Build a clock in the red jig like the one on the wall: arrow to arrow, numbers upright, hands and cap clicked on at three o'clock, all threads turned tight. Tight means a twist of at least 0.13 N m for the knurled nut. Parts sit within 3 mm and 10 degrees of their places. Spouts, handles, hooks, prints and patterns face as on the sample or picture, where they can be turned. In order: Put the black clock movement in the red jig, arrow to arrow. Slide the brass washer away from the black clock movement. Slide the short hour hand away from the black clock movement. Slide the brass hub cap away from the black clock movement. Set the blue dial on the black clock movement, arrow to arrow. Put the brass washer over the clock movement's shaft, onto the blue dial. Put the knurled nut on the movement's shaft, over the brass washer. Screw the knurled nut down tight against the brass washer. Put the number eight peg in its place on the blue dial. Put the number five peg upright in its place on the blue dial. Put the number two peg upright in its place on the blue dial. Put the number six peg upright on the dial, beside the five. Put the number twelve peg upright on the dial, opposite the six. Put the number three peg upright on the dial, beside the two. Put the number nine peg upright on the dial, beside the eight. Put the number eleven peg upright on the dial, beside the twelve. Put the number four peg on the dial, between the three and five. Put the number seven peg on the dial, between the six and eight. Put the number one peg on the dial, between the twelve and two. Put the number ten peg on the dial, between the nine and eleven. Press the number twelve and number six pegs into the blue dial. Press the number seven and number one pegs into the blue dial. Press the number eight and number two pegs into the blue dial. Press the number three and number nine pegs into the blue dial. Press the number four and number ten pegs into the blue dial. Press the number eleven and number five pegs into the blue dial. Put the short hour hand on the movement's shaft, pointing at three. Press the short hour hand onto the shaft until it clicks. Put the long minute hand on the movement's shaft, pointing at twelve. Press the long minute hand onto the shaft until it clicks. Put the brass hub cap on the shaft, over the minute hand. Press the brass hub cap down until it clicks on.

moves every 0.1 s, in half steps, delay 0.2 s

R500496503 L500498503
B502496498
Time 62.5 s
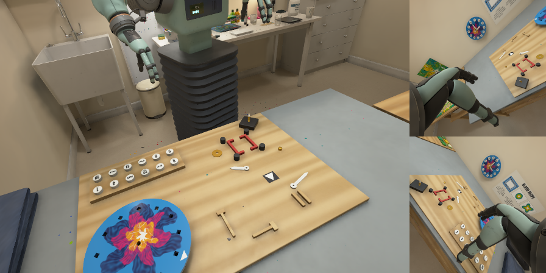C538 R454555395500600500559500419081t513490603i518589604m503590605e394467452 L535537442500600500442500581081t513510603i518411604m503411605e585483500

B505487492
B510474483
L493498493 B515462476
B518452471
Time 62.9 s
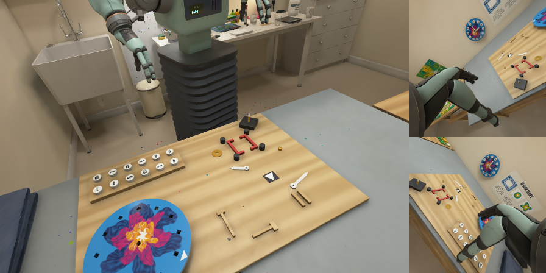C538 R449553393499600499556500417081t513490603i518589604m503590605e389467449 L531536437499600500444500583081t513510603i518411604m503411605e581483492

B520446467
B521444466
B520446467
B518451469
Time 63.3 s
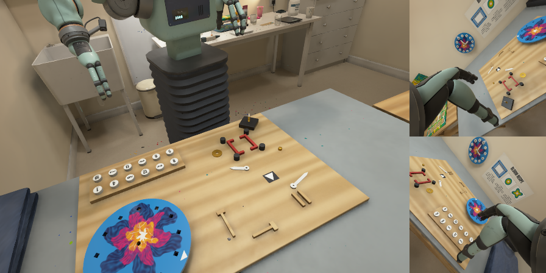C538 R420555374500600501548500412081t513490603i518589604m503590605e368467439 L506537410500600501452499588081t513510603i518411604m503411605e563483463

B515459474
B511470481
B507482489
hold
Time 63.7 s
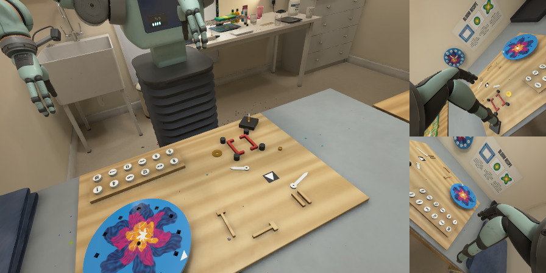C538 R396555364500600500541500409081t513490603i518589604m503590605e351467433 L485537393500600501459500591081t513510603i518411604m503411605e547482441

hold
hold
hold
hold
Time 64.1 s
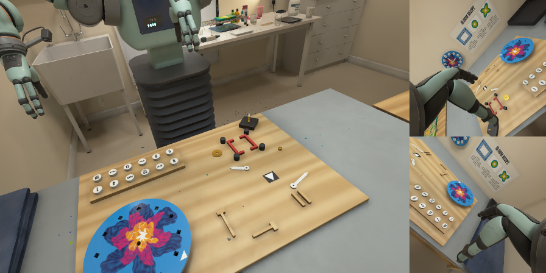C538 R396554364500600500541500409081t513490603i518589604m503590605e349467432 L485536393500600500460500592081t513510603i518411604m503411605e545482439

hold
hold
hold
hold
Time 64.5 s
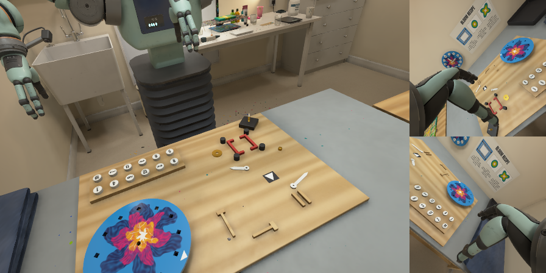C538 R395555363500600500540500409081t513490603i518589604m503590605e349467432 L483537392500600500460500592081t513510603i518411604m503411605e545483439

hold
R500500503 L500500503
R499514501e504512493 L499512501e491488503
R500530500e513522493 L500530500e490486507
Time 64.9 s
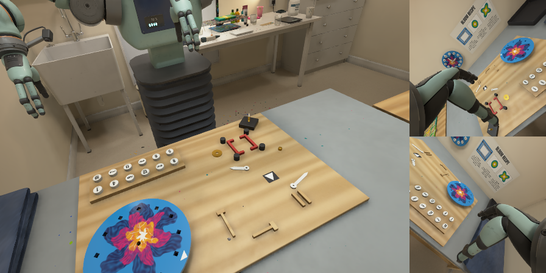C538 R395555364500600500540500409081t513490603i518589604m503590605e349467432 L484537393500600500460500592081t513510603i518411604m503411605e545483439

R501542501e516532493 L503542500e490500504
R504550502501500501500e512540489 L503550500501500501500e489510500
R504546502e510538490 L503546503e490514498
R503540503e513532496 L503538503e492518497
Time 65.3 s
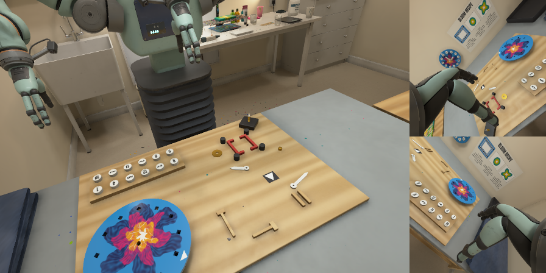C538 R395565363500600501540501408081t513490603i518589604m503590605e351474430 L484547392500600501460499592081t513510603i518411604m503411605e542482439

R500536506e516530499 L500534503e492518497
R500534506e517530500 L498534504e492518497
R501534504e520528501 L500534506e490516498
R501526504499500499500e537514504 L501524504499500499500e490512504
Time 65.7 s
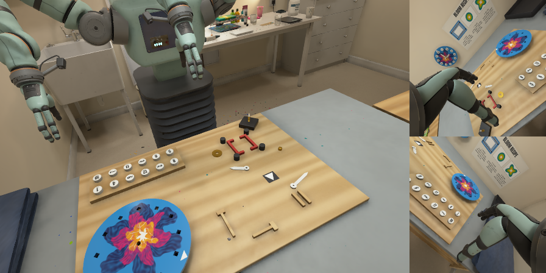C538 R395574363499600501541501409081t513490603i518589604m503590605e354481429 L484556392499600501460499592081t513510603i518411604m503411605e540486439

R501510504e544498506 L501510504e487500510
R500498506e527492502 L500498506e490492510
Re503496497
R498496504
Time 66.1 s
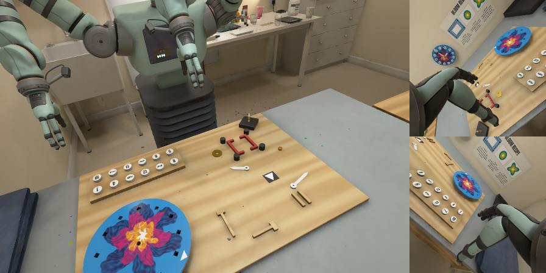C538 R395578363500600500540500409081t513490603i518589604m503590605e361482431 L484560392500600501460500592081t513510603i518411604m503411605e539487440

L500500503
hold
R504500502
R507504504
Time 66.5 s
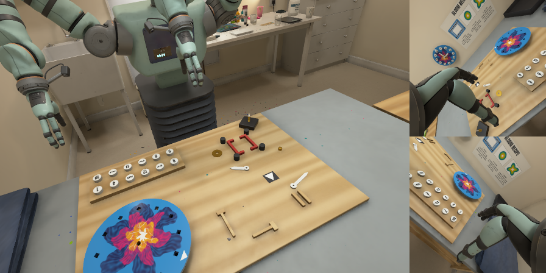C538 R395578364500600500541500409081t513490603i518589604m503590605e361482431 L484559392500600501460500592081t513510603i518411604m503411605e538486441

R514514509504496502500
R524526511508494500500e478530468
R535536514511492500500e457552461
R546540517511488500500e449570455
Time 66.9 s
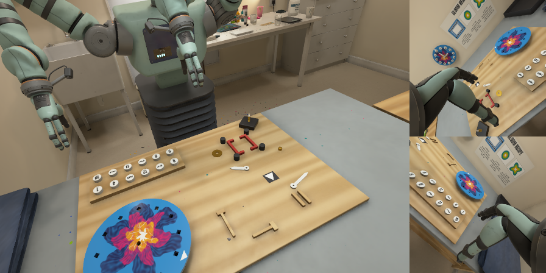C538 R398581365500600504543504410081t513490603i518589604m503590605e357486428 L484560393500600501460500592081t513510603i518411604m503411605e538486441

R556540521511486500500e448584448
R566538526511484500500e451602442
R573532528508480500500e458618438
R578524528506478500500e472630436
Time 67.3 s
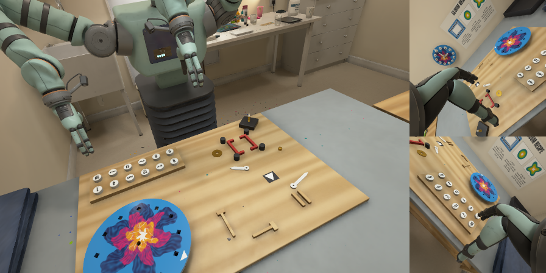C538 R410591369498599513551512415081t513490603i518589604m503590605e346504417 L484560392500600501460500592081t513510603i518411604m503411605e538486441

R581514528503476500500e488638437
R583504526500476500500e505646438
R579494525496478498500e524638444
R573484522492478497500e534632454
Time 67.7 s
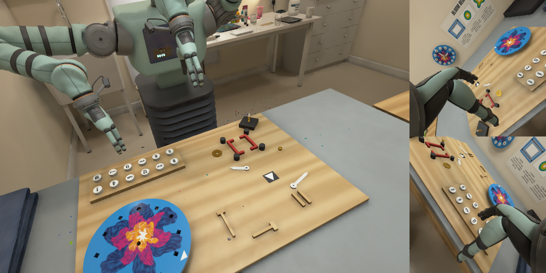C538 R425595374496599515564514424081t513490603i518589604m503590605e342525407 L484560392500600501460500592081t513510603i518411604m503411605e538486441

R566478517490480495500e549628462
R559474516490484495500e558614468
R551474513490486495500e560596476
R541476508489490497500e556578483
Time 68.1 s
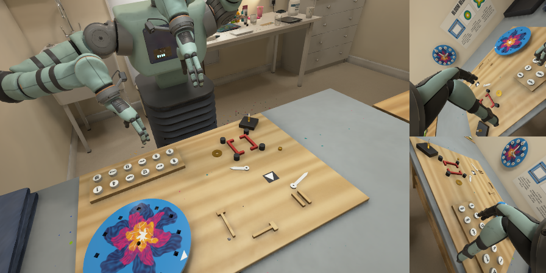C538 R442590378497600508576508436081t513490603i518589604m503590605e353560394 L484560392500600501460500592081t513510603i518411604m503411605e538486441

R531478507490492495500e550562489
R522482506493494496500e538546494
R514486506494498497500e527530497 L500496503
hold
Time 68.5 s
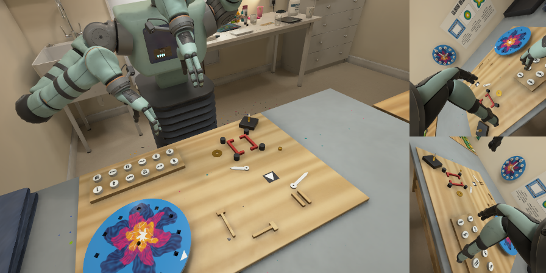C538 R449586379500600502580501441081t513490603i518589604m503590605e364574392 L484560392500600501460499592081t513510603i518411604m503411605e538486441

R503496503
hold
hold
hold
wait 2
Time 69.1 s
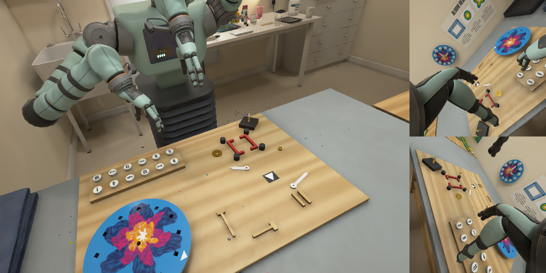C538 R450586379500600500580500440081t513490603i518589604m503590605e365575391 L484560392500600501460499592081t513510603i518411604m503411605e538486441

R501494504
hold
hold
R503498503 L506498503
R517500509500498500500t500505501i500495501m500495500 L520506506499504501500
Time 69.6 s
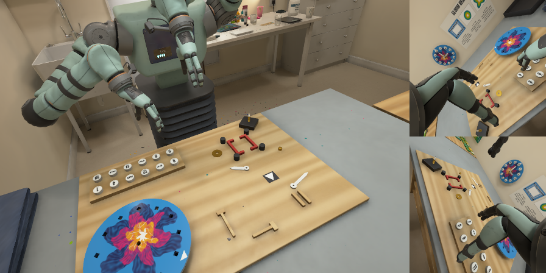C538 R450585379500600500580500440081t513490603i518589604m503590605e365575391 L484560392500600501460500592081t513510603i518411604m503411605e538486441

R535500517 L539514510499508501500
R556504524499496501500i500495501m500495500e559512472 L566524512500514500500
R576506530499496501500t500505501m500499500e580516468 L590532514500520500500
R589508537500496500500t500514502i500492502m500496501e599516467 L604538517500524500500
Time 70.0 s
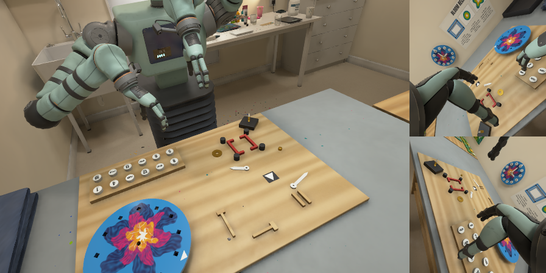C538 R457586382500600500581500442077t513494604i518584605m503585605e373576387 L492563394500600500466500594081t513510603i518411604m503410605e548490443

R598508542500494500500t500504501i500498500m500499500e607516473 L610542520500524500500
R601510543500494500500t500509501i500494501m500496500e612516482 L611544522500524500500
R601508543501494499500t500514500i500491500m500494499e611514495 L611542519500524500500
R599510544500494497500t500494499i500504499m500501500e607514503 L611542519500526500500
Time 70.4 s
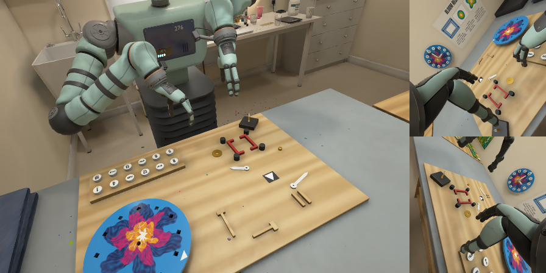C538 R475589389499600500583501445066t513502606i518579606m503583606e390578382 L513571396499600500481500598081t513510603i518411604m503410605e567500453

R599510541499494499500m500502500e604512511 L611542519499526499500
R599510541500494500500e601510520 L611544519500526497500
R599510541501494499500m500501500 L610542517501526499500
R598510540500494497500 L608542519500526500500
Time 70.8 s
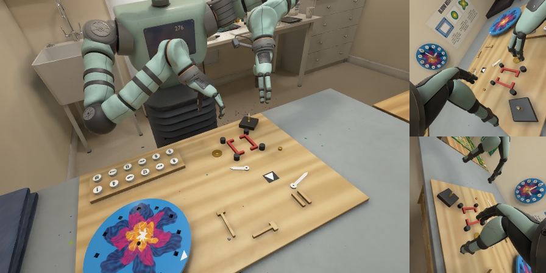C538 R498592398499600500586501448069t513500605i518581606m503582605e414580382 L537581400499600500501500600081t513510603i518411604m503411605e583513475

R594510538500494497500 L607542517499524499500
R582510535e569478518 L597536516499522499500
R568510529500496497500e555472511 L583532512500520497500
R542514515 L554528507500514497500
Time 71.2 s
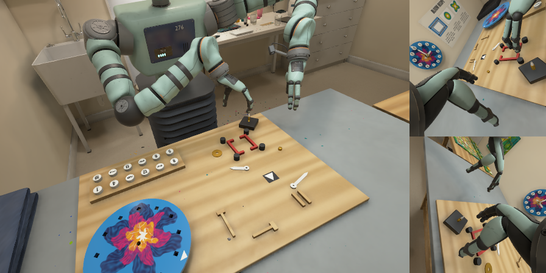C538 R521595408498600500588501452073t513497605i518583605m503582605e439577388 L564592405499600500521500598081t513510603i518411604m503411605e587519493

R515518505 L524524505499508499500
R500514500 L506514503
hold
hold
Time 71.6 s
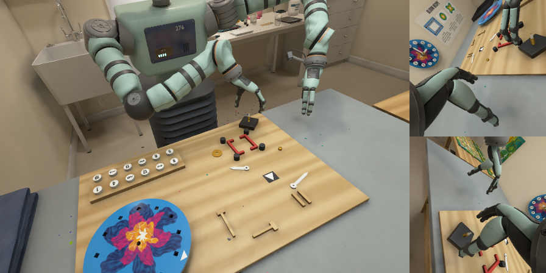C538 R527599410499600500588501453073t513497605i518583605m503582605e442577390 L573598406499600500528501596081t513510603i518411604m503411605e587522493

hold
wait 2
R494496500 L496494501
L493492501
R494496500
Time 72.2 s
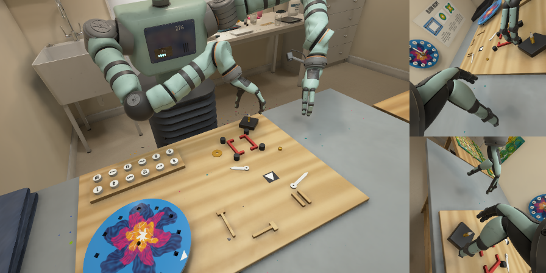C538 R527599410499600500588500453073t513497605i518583605m503582605e442577390 L573598406499600500528501596081t513510603i518411604m503411605e587522493

hold
hold
R500512500
R501528499
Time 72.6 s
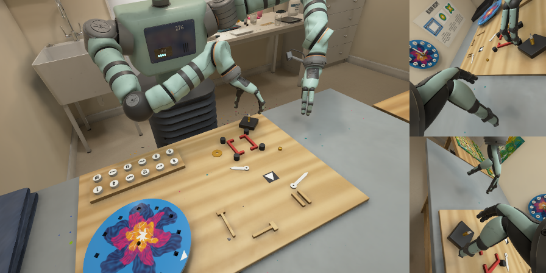C538 R527599409499600500588500453073t513497605i518583605m503582605e442577390 L572598406500600500528501596081t513510603i518411604m503411605e587522493

R501540499
R500544497501498499500
R499536499
R497524500
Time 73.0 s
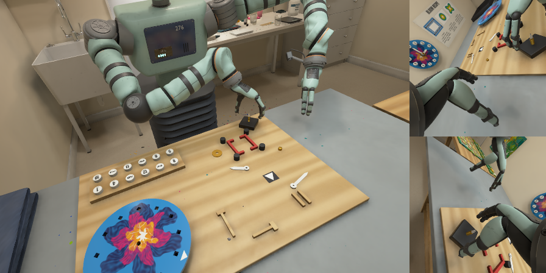C538 R528605409499600500588501453073t513497605i518583605m503582605e441579391 L572598406499600500528501596081t513510603i518411604m503411605e587522493

R497510503
hold
R499496501
hold
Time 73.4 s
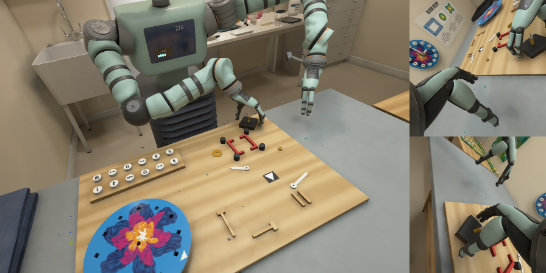C538 R528611409500600500589500454073t513497605i518583605m503582605e439582392 L572598406500600500528501596081t513510603i518411604m503411605e587522493

Rt500501500i500497500m500498500
Rt500507500i500492500m500492500
Rt500510500i500488500m500488500
Rt500510500i500489500m500488500
Rt500508500i500496500m500495500
Rt500498500m500500499
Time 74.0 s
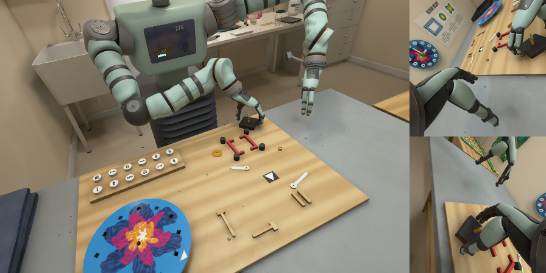C538 R528611409500600500589500454056t513504605i518573605m504573605e439582392 L572598406499600500528501596081t513510603i518411604m503411605e587522493

Rt500506500i500496500m500498500
Rt500514499i500490499m500495499
Rt501520498i500487499m500493499
R497486503
R497472500499502499500t501521498i499486499m500492499
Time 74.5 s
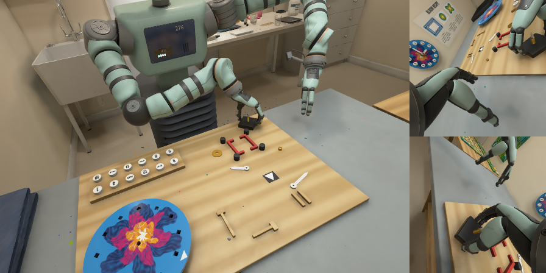C538 R528611409500600500589500454052t513506605i518570605m504571605e439582392 L572598406499600500528501596081t513510603i518411604m503411605e587522493

R496454496499504499500
R492444486500510500500t501520497i499486498
R483454458500530500500
R474474429500552500500
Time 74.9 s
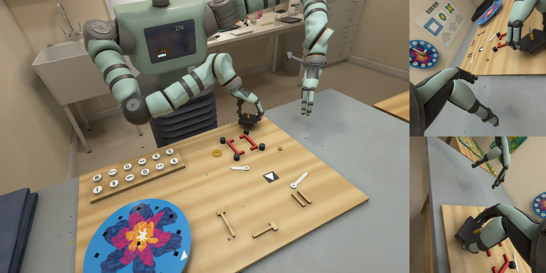C538 R527604408500600500588500452051t513507605i517570606m503570605e440579391 L572598406499600500528501596081t513510603i518411604m503411605e587522493

R469488414500562500500
R466496411499564501500e492482483
R470506424499556501500e492474477
R478516441497542500500e495486489
